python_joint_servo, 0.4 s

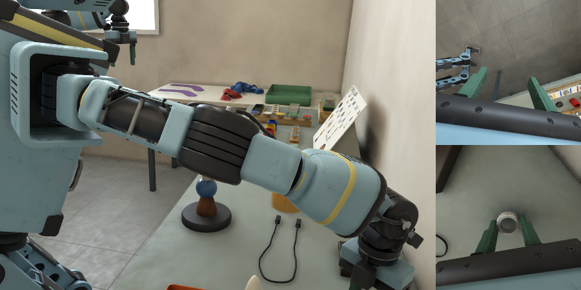R joints 106 75 -112 57 106 -64 -23, 422 -693 30, 1 1 -100, 3 -100 -1, 39. L joints 156 71 -110 102 107 -106 125, 427 431 361, 1 0 -100, 100 8 1, 74. Torso joints 434. Base. Camera -113 -948 529, 56 76 -33, 81 -59 2
right.servo_j([1.843, 1.303, -1.947, 0.987, 1.848, -1.123, -0.399])
right.gripper.move(0.039)
left.servo_j([2.724, 1.245, -1.926, 1.786, 1.871, -1.857, 2.190])
left.gripper.move(0.074)
torso.move(0.434)
base.move(0.000, 0.000, 0.000)

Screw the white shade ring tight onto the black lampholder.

right.servo_j([2.099, 1.401, -1.902, 1.110, 1.694, -1.385, -0.877])
right.gripper.move(0.029)
left.servo_j([2.723, 1.245, -1.927, 1.786, 1.871, -1.856, 2.190])
